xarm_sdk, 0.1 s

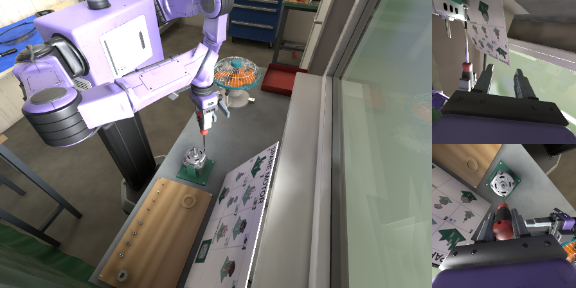R 445 -60 251, 0 0 -100, -84 54 0, 33. L 445 68 174, 80 -60 -6, 60 80 -1, 46. Base. Camera 721 -513 755, -29 58 -76, 89 46 1
right.set_servo_cartesian([445.3, -60.1, 251.5, 179.8, -0.1, -122.4])
right.set_gripper_position(300)
left.set_servo_cartesian([444.8, 68.0, 174.2, -172.4, 86.5, 151.0])
left.set_gripper_position(418)
base.move(0.0, 0.0, 0.0)

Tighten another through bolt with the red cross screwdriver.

right.set_servo_cartesian([440.4, -76.8, 274.3, 179.8, -0.1, -85.9])
right.set_gripper_position(3)
left.set_servo_cartesian([444.8, 67.8, 174.4, -172.5, 86.5, 150.8])
base.move(0.1, 0.0, 0.0)
